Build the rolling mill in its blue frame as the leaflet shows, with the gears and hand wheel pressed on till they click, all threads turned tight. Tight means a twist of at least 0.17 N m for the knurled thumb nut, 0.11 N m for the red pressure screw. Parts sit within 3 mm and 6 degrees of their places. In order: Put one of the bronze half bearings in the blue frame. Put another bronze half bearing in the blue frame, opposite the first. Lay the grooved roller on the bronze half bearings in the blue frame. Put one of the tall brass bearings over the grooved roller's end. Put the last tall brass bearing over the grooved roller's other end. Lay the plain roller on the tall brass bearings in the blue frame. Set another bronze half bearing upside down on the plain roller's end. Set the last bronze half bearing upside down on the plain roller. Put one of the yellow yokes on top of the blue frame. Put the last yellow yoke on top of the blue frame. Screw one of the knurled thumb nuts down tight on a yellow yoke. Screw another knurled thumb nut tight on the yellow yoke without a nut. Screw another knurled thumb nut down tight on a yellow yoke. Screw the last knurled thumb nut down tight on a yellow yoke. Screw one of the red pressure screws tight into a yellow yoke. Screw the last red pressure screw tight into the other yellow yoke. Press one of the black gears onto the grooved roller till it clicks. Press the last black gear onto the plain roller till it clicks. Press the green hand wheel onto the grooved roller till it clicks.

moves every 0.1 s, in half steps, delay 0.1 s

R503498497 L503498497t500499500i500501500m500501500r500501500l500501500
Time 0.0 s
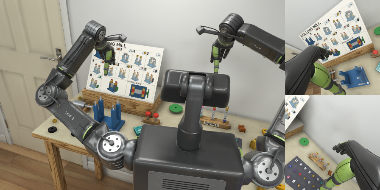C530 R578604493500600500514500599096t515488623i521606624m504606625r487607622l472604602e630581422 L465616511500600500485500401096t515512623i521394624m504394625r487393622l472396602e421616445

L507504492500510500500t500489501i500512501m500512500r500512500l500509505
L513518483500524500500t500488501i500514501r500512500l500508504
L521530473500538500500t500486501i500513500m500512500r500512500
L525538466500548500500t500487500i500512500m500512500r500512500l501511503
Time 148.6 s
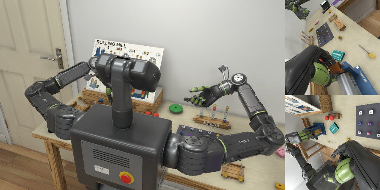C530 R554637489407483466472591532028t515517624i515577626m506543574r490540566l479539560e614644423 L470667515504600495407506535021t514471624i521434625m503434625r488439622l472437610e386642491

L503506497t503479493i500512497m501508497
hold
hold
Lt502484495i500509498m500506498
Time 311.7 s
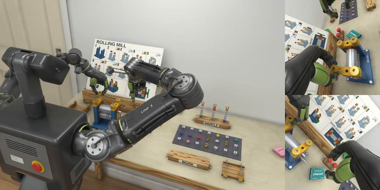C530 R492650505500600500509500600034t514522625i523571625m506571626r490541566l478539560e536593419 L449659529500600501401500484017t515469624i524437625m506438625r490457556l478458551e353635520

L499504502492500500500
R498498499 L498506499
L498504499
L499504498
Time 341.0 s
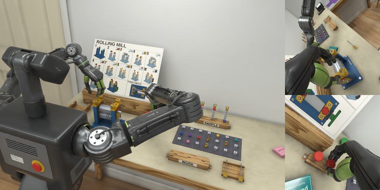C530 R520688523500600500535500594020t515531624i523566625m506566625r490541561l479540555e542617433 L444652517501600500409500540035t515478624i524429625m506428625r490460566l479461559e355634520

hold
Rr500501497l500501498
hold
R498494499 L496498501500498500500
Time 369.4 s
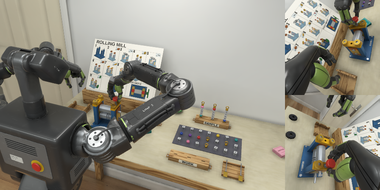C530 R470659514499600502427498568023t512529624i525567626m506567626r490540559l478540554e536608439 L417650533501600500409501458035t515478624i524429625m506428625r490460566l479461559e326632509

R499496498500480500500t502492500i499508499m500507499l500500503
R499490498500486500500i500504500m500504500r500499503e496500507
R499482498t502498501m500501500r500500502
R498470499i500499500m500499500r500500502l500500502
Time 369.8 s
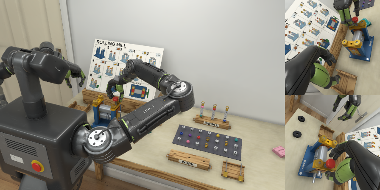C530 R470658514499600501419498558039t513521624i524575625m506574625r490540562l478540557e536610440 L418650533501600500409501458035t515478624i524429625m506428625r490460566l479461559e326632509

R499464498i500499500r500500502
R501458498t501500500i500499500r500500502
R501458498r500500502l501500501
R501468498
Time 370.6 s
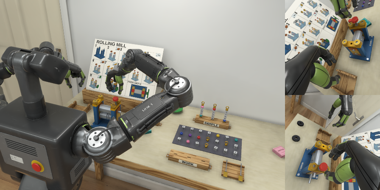C530 R469647514499600501418498558038t515520625i524573625m506573625r490540566l479539559e534606440 L418650533501600500409501458035t515478624i524429625m506428625r490460566l479461559e326632509

hold
hold
R501500498
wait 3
R501498498t500499500i500502500m500499500
Rt500492501i498510502m499492497
Rt500481501i495521501m498478479
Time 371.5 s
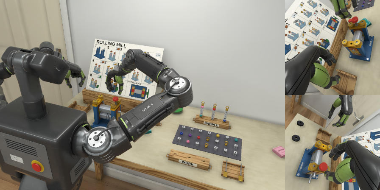C530 R469647514499600501418498558039t515520625i524575625m506573625r490540566l479539559e534606440 L417650533501600500409501458035t515478624i524429625m506428625r490460566l479461559e326632509

Rt500473499i495527499m499472460
Rt500476497i494521496m501481456
Rm501494473
Ri497503499m501498491
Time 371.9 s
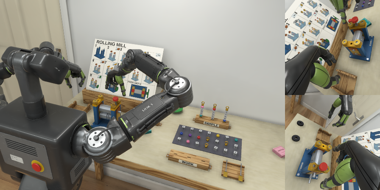C530 R469647514499600501418498558066t515492624i517602625m506543580r490540566l479539559e534606440 L417650533501600500409501458035t515478624i524429625m506428625r490460566l479461559e326632509

Rm501500497
Rm500500498
R504498499502496499500t500510502i499494501
R525498506505486497500t500518502i500484502
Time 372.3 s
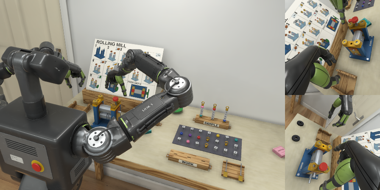C530 R469647514499600501418498558071t515488623i515605624m506543575r490540566l479539559e534606440 L417650533501600500409501458035t515478624i524429625m506428625r490460566l479461559e326632509

R551498511509474497500i500485501e511522499
R575500516514462496500t500511500i500489500e513530500
R590500521518452495500t500511500i500490500e511536503
R599500524521446494500t500513500i500489500
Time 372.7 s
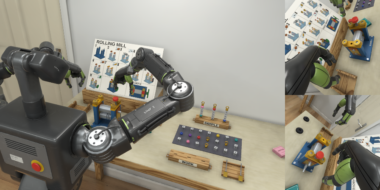C530 R481647518500600510408496538043t515507625i515587626m506543575r490540566l479539559e536610440 L417650533501600500409501458035t515478624i524429625m506428625r490460566l479461559e326632509

R601504524521444492500t500511500i500489500
R594530522521450494500t500506499i500494499m500500499
R580558520516456494500t500501500i500497500m500501500
R562578515512466493500t500503499i500493499e495540524
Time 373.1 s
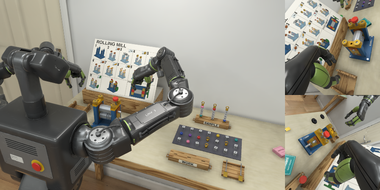C530 R502651524497597525400497501025t515519624i515575625m506543574r490540566l479539559e537619443 L418650533501600500409501458035t515478624i524429625m506428625r490460566l479461559e326632509

R545582511510476495500t501515497i502482496m500500497r500501498l500500498e496534513
R528574504507484496500t501506499i501494499m500500499r500501500l500499500
R516564501505490497500t500496501i499507501m500500501r500500501
R506552500
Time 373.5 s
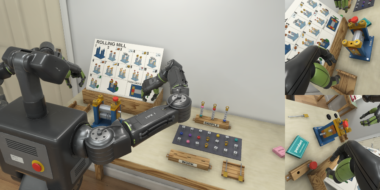C530 R511668527495595530401500484012t516527623i516565624m506544572r490541565l479539559e536627447 L418650533501600500409501458035t515478624i524429625m506428625r490460566l479461559e326632509

R502544499l500500501
R499524498
hold
hold
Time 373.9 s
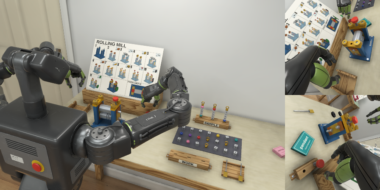C530 R511676527495595531401500483025t515519624i515574625m506544574r490540566l479539560e537632447 L418650533501600500409501458035t515478624i524429625m506428625r490460566l479461559e326632509

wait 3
R498500499
R499506498
R499510498
R499510498
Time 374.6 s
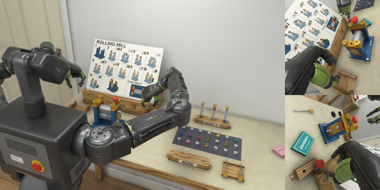C530 R511677527495595531401500483025t515519624i515574625m506544574r490540566l479539560e537632447 L418650533501600500409501458035t515478624i524429625m506428625r490460566l479461559e326632509

R497508497
R497508497
R499510498
R499510498
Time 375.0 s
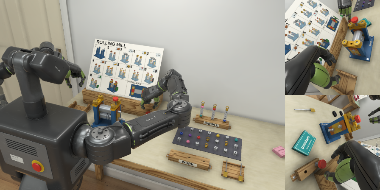C530 R511679527495595531401500483025t515519624i515574625m506544574r490540566l479539560e537633446 L418650533501600500409501458035t515478624i524429625m506428625r490460566l479461559e326632509

R499510498
R499508498
R499508498
R499510498e497500503
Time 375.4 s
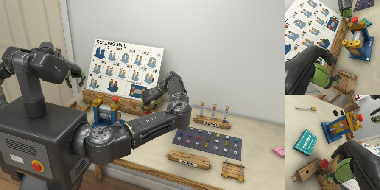C530 R511682527495595531401500483025t515519624i515574625m506544574r490540566l479539560e537635446 L418650533501600500409501458035t515478624i524429625m506428625r490460566l479461559e326632509

R499510498e499502504
R499508498e499504504
R499510498e499504504
R499510498
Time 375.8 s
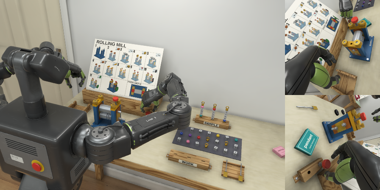C530 R511684527495595531401500483025t515519624i515574625m506544574r490540566l479539560e537635446 L418650533501600500409501458035t515478624i524429625m506428625r490460566l479461559e326632509

R499510498
R499510496
R501508498
R501506498
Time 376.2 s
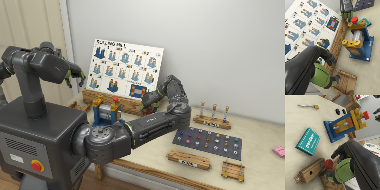C530 R511687527495595530401500483025t515519624i515574625m506544574r490540566l479539560e537636446 L418650533501600500409501458035t515478624i524429625m506428625r490460566l479461559e326632509

hold
hold
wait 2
Rt500508500i500494500
Rt500513500i500489500
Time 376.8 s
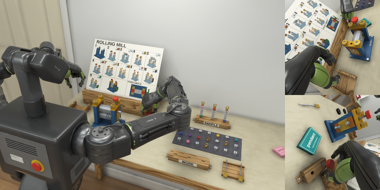C530 R511688527495595531401500483025t515519625i515574625m506544574r490540566l479539560e537637446 L418650533501600500409501458035t515478624i524429625m506428625r490460566l479461559e326632509

Rt500512500i500489500
Rt500503499i500497499
Rt501508497i501491497m500500498r500500498l500501498
Rt502516495i503484495m500500497r500500497l501500497
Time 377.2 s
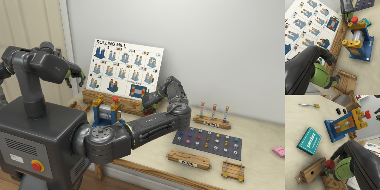C530 R511688527495595531401500483013t515528625i515567625m506544574r490540566l479539560e537636446 L418650533501600500409501458035t515478624i524429625m506428625r490460566l479461559e326632509

Rt502521493i503481494m500500497l501500497
Rm500500497r500500497l501501497
Ri502481494m500500497r500500497l501500497
Rm500500497l500500498
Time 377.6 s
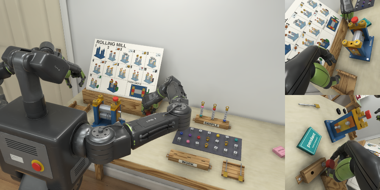C530 R511688527495595531401500483011t515530624i515566625m506544570r491540562l479540556e537637446 L418650533501600500409501458035t515478624i524429625m506428625r490460566l479461559e326632509

Rm500500497r500500497l500500498
R499494498 L494494500
R499478498i503480494m500500497r499501497l500501498 L477484506
R498460499 L456470514
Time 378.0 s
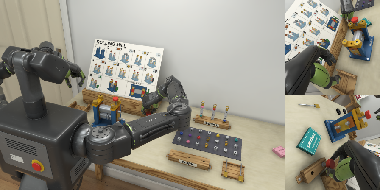C530 R511687527495595530401500483011t515530624i515566625m506544567r491540559l479540553e537636446 L417650533501600500409501458035t515478624i524429625m506428625r490460566l479461559e326632509

R496440499m500500497l500501498 L440460520
R490424497499502502500e498466501 L432456524
R478408498499508502500m500501498r500501499l500501499e499456498 L435458522499500502500
R465400498500512500500e498452493 L442460520
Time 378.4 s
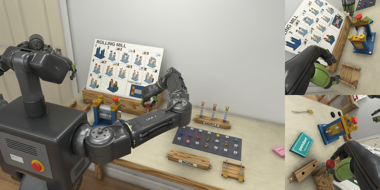C530 R509674527495595530401500484011t515530624i515566625m506544564r490541557l478541551e537632446 L404642538501600500409501458035t515478624i524429625m506428625r490460566l479461559e320630505

R457396498500514500500 L449464516
R449400495500516500500r500502499 L457472512
R437408494500522500500 L475482507
R423424494502526501500e494454492
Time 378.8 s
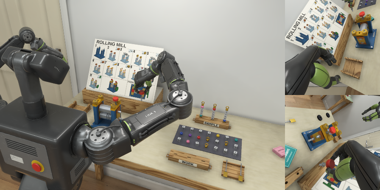C530 R500653526499595531400500496011t515530624i515566625m506545563r490542556l478542551e537622445 L394635541500600500409500458035t515478624i524429625m506428625r490460566l479461559e317629502

R406452493501532502500e494458492
R393478493501536502500e490462497
R388492491499538502500e482460505
R386496491501540502500e471450512
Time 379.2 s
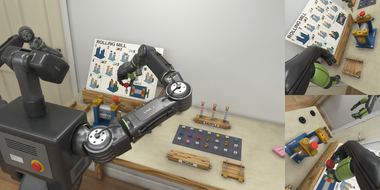C530 R479644525506595530402500520011t515530624i515566625m506545563r490543556l478542551e535612443 L394635542500600500409500458035t515478624i524429625m506428625r490460566l479461559e317628502

R386496491501540502500e461444520
R388496491501538502500e449436524
R400498491501534502500e441436524
R419504492501528502500e441444522
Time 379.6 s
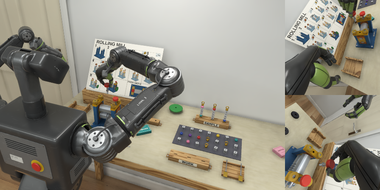C530 R456645523514595528412499547011t515530624i515566625m506545563r490543556l478542551e527600447 L394635542500600500409500458035t515478624i524429625m506428625r490460566l479461559e317628502

R447518495499518502500e457466518
R474530496499510502500
R493534496
R501526496
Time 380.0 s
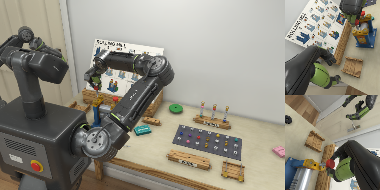C530 R445649522516595526418499557011t515530624i515566625m506545563r490543556l478542551e517592450 L393635542500600500409500458035t515478624i524429625m506428625r490460566l479461559e317628502

R501514498
hold
hold
hold
